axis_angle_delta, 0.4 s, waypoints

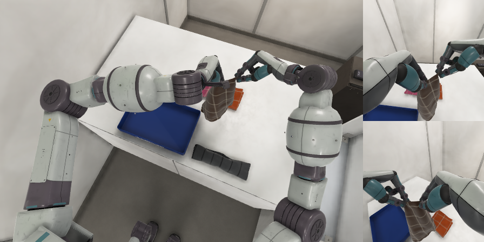R 881 -63 1179, -32 59 -74, 82 56 9, 0, tips 21 48 154, 27 64 155, 9 56 78. L 833 -1 1178, 28 -38 -88, -89 -44 -9, 0, tips 18 -46 153, 26 -61 154, 9 -56 78. Base. Camera 404 -83 1847, 30 20 -93, 45 -89 -4

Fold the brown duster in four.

right position: 0.0 0.0 0.0; thumb: 0.2 1.5 -0.5; index: 0.1 -1.5 -0.5; middle: 0.0 0.0 0.1
left position: 0.0 0.0 0.0; gripper: 0.0; thumb: 0.4 -1.4 -0.4; index: 0.1 1.1 -0.5; middle: 0.0 0.0 0.0
base: 0.0 0.0 0.0
